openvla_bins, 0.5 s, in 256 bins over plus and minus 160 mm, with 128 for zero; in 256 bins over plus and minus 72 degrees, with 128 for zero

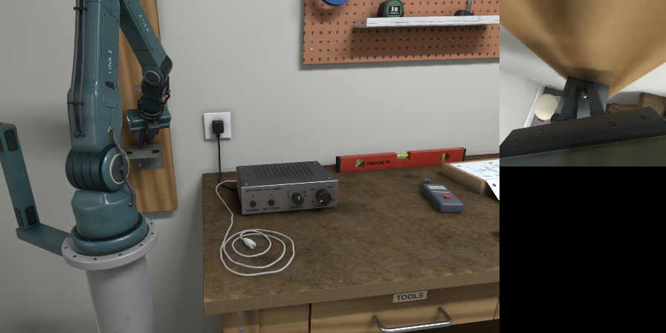R -311 -78 1036, -34 55 77, 83 -20 51, 19. Camera 1271, -3 -94 -34

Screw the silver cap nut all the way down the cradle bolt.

128 128 128 127 98 117 44
